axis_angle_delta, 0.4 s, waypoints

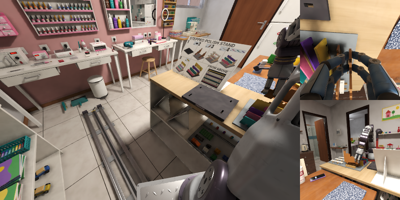R 660 -503 98, -19 -21 -96, 60 -80 5, 0, tips 18 -6 146, 18 9 146, -18 8 146, -18 -7 145. Base. Camera 333 178 407, 75 -11 -66, -14 -99 0

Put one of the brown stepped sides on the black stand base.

position: 4.8 8.2 1.5; rotation: -0.07 -0.52 0.85 28.2; thumb: 0.0 3.1 -2.1; index: 0.0 -4.3 -3.4; middle: 0.0 -4.3 -3.3; ring: 0.0 4.1 -3.2
base: 0.0 0.0 0.0
